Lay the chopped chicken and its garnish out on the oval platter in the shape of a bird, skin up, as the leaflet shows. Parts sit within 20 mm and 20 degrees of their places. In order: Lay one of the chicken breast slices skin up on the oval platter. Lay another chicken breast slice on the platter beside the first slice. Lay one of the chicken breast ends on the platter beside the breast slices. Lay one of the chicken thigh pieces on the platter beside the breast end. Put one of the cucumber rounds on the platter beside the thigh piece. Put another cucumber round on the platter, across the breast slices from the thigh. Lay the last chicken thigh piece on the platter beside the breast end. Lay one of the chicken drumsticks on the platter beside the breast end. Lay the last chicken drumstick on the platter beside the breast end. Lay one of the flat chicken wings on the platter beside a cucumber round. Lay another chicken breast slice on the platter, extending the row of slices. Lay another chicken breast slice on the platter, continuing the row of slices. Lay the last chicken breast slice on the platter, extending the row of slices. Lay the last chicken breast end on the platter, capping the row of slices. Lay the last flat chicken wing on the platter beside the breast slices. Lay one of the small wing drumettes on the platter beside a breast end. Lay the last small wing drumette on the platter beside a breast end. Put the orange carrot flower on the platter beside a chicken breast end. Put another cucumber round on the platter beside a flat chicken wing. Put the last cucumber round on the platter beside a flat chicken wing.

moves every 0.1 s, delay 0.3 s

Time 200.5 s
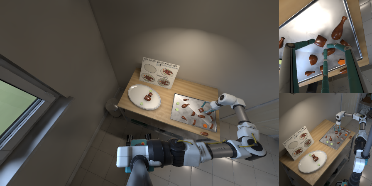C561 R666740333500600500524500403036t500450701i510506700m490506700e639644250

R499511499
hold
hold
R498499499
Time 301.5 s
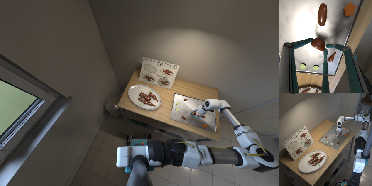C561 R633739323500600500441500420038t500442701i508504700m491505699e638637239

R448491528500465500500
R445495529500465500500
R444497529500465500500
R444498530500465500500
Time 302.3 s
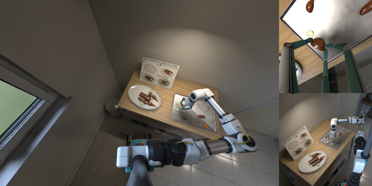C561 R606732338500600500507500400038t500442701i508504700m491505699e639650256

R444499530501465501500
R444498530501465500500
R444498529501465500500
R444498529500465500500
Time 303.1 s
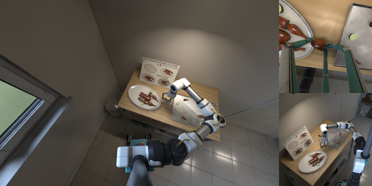C561 R568732359500600500581500441038t500442701i508504700m491505699e626668290

R444498529501464500500
R445498529501464500500
R445498529501465500500
R445499529500465500500
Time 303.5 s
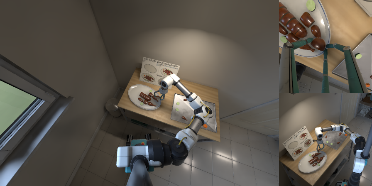C561 R550732369500600500598500479038t500442701i508504700m491505699e614672307

R445499529500465500500
R444499529501464500500
R444498529501464501500
R445499529501465501500
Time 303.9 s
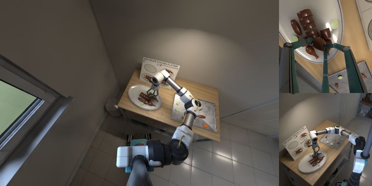C561 R532732380500600499598500520038t500442701i508504700m491505699e599672320

R446501528501465501500
R451505526501465500500
R458509521501466500500
R471511515501475500500
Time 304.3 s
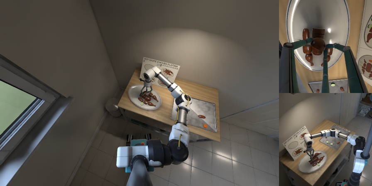C561 R514732390500600499582500558038t500442701i508504700m491505699e582671330

R483513508
R492509503
hold
hold
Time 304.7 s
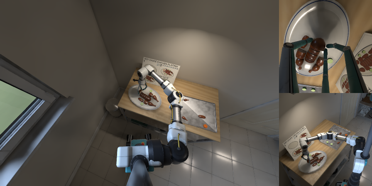C561 R501736397500600500557500582038t500442701i508504700m491505699e567669336

hold
hold
R499507498
R499514498
R499521498
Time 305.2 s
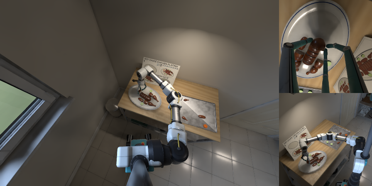C561 R500738397500600500555500583038t500442701i508504700m491505699e565670336

R499522499
R499520499
R499515499
R499508499
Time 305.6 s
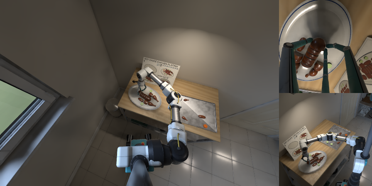C561 R500743397500600500555500583038t500442701i508504700m491505699e565672336

hold
hold
hold
Rt500493500m502499500
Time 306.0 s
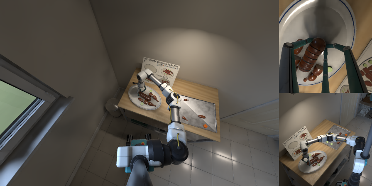C561 R500748397500600500555500583038t500442701i508504700m491505699e564674335

Rt500491499
Rt500491499m503498500
Rt500495500m501499500
Rt500496500m499500500
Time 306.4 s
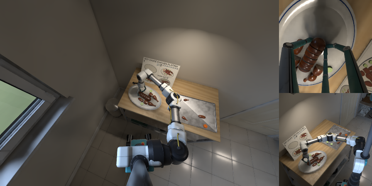C561 R500748397500600500555500583040t500438701i508504700m492504699e564674335

hold
Rt500495500m499501500
Rt500495500
Rt500496499
Rt500498499
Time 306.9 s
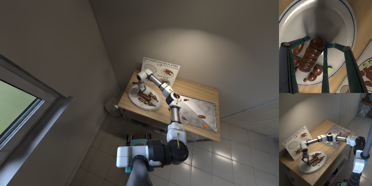C561 R500748397500600500555500583045t500430700i508504700m493504699e564674335

hold
Rt500499500
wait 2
R500487499
R502475499500501500500
R512462496500507500500
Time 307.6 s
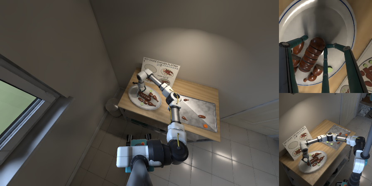C561 R500748397500600500555500583049t500424700i508504700m493504699e564674335

R524459491500514500500
R539467482500522500500
R551478475500527500500
R558489470499530500500
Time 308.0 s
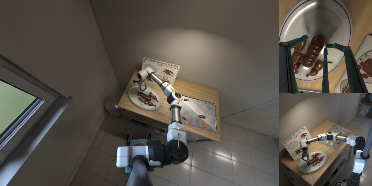C561 R502740397500600500559500581049t500424700i508504700m493504699e566672335

R561495468499530500500
R561498467499531499500
R561499467499531499500
R561498467499531499500e552505461
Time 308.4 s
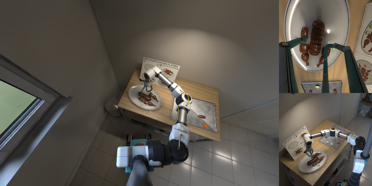C561 R519733389500600501580500559049t500424700i508504700m493504699e583670330

R562499467499531500500
R562498467500531500500
R562498467500530500500
R561498467499530499500
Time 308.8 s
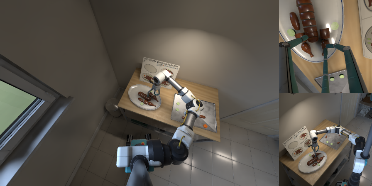C561 R539733379500600500596500527049t500424700i508504700m493504699e601671319

R561498468499531499500
R561499468499531500500
R561499468500531500500
R561499467500530500500
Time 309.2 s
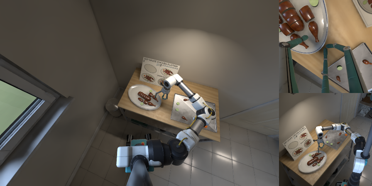C561 R560733368500600500600500492049t500424700i508504700m493504699e617670304

R561498467500530500500
R561498467500531499500
R561498467499531499500
R561498468499531500500
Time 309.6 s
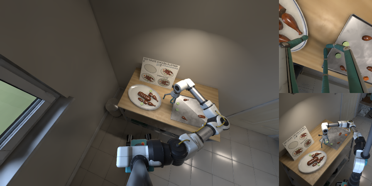C561 R581733358500600500590500457049t500424700i508504700m493504699e629665286

R561498468500531500500
R562498468500531500500
R561498467500530499500
R562498467500530499500
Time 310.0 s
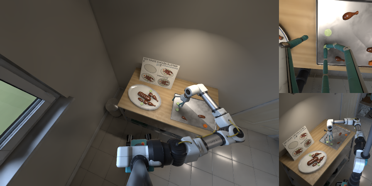C561 R602733347500600500569500428049t500424700i508504700m493504699e637657268

R562498468500531500500
R561498467500531500500e500478463
R561498468500531500500e498480469
R561499467500531499500e498484474
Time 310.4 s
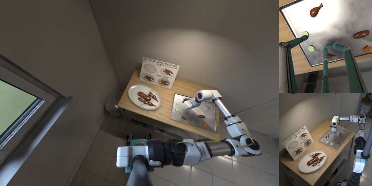C561 R623733337500600500540500408049t500424700i508504700m493504699e639647252

R561501468500531499500
R556504471500530499500
R548509474500529500500
R533512482500521500500
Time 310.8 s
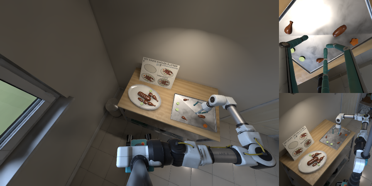C561 R644733327500600500505500400049t500424700i508504700m493504699e639639241

R519513489500512499500
R507509494
hold
hold
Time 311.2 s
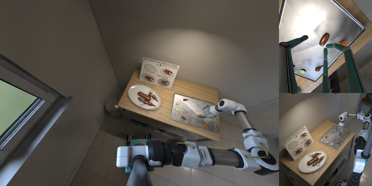C561 R659737320499600500475500403049t500424700i508504700m493504699e638637236

R499499499
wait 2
Rt500509501i503502499m497502499
hold
Rt500509501m497502500
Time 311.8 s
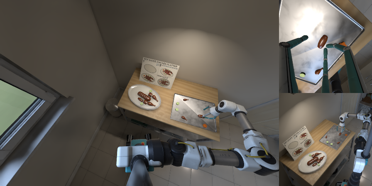C561 R660739319500600500473500404049t500424700i508504700m493504699e638636236

Rt500509501i505503501m495503501
Rt500509501i505503501m495503501
Rt500509500i505503500m495502500
Rt500509500i503502500m496502500
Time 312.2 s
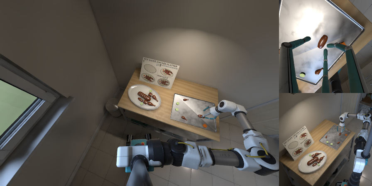C561 R660739319500600500473500404047t500434701i511506699m490506699e638636236

Rt500509500
Rt500508499
Rt500506499
Rt500505499
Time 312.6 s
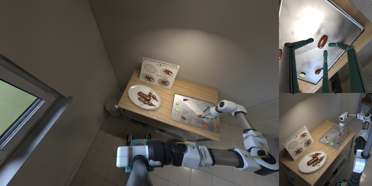C561 R660739319500600500473500404048t500447701i516509699m484509699e638637236

Rt500505499
hold
hold
R498506500
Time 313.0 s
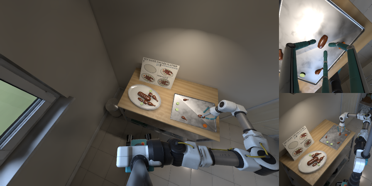C561 R660739319500600500473500404043t500455700i517509699m483510699e638637236

R498514500
R498522500
R499524500
R499521499
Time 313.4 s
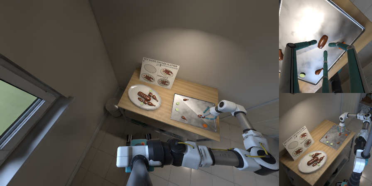C561 R660740319500600500473500404041t500458700i517509699m483510699e638637237

R498516499
R498509499
hold
hold
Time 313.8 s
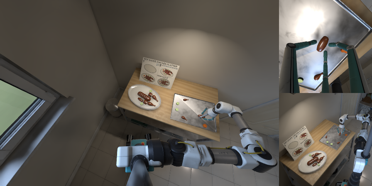C561 R660747319500600499473500404041t500458700i517509699m483510699e638639239

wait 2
R499498499t500505500
hold
Rt500505500
Rt500505500
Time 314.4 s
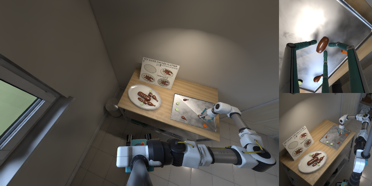C561 R660750319500600500473500404041t500458700i517509699m483510699e639639240

hold
Rt500504500
Rt500504500
Rt500504500
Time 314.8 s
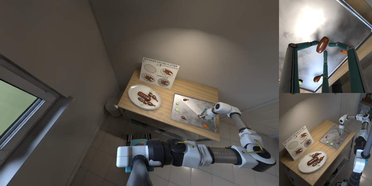C561 R660750319500600500473500404037t500464700i517509699m483510699e639639240

Rt500504500
Rt500504501
Ri501500500
hold
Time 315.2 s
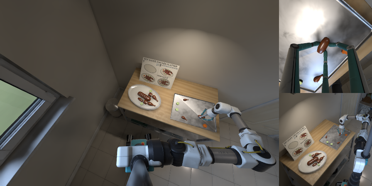C561 R660750319500600500473500404034t500469700i517510699m483510699e639639240

Ri502499500m500498500
Ri502498500m499498500
R499496499m499497500
R499490499i500497500
R499482499i499498500m500497500
R498474499
R498474499
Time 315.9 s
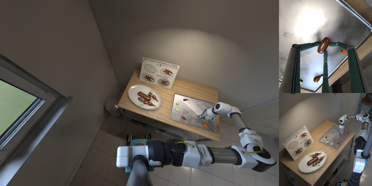C561 R660750319500600500473500404034t500470701i518510700m482510700e639639240

hold
R499491500
hold
hold
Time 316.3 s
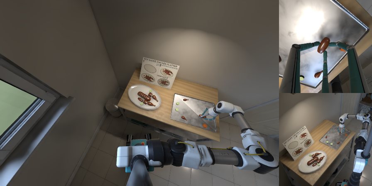C561 R660743319500600500473500404034t500470701i518509700m482509700e638637238

hold
R495488501500501500500
R488479504
R473474512500502500500e500503500
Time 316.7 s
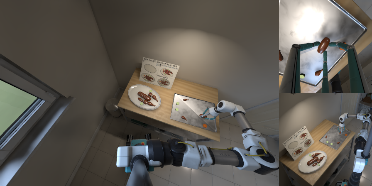C561 R660741319500600500473500404034t500470701i518509700m482509700e638637237

R458478520500503500500
R446485527500504500500
R440492530500504500500
R437496531500504501500
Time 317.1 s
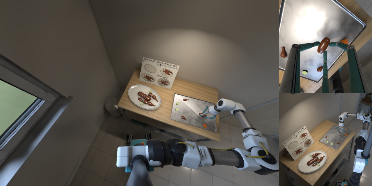C561 R655735322500600500471500404034t500470701i518509700m482509700e638636237

R436498531500503501500
R436498531500503501500
R436498531500503500500
R436498531500504500500
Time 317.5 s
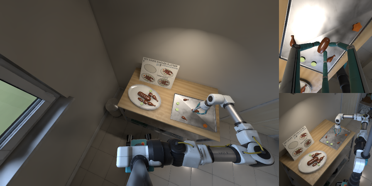C561 R638733330500600500467500406034t500470701i518509700m482509700e639640243

R436498531500504500500
R436498532500504500500
R436499531501503500500
R436499531501503500500e484527551
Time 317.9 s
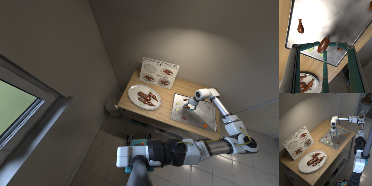C561 R614733342500600500463500407034t500470701i518509700m482509700e639649255

R437498531501504500500
R437498531500504500500
R436498531500504500500
R436499531500503500500
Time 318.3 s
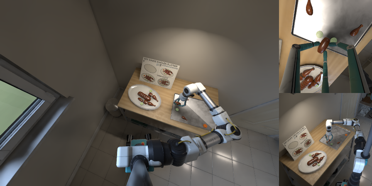C561 R593733353500600500459500409034t500470701i518509700m482509700e635660272

R436499531500503500500
R437498531501504500500
R437498531501504500500
R437498531501504500500
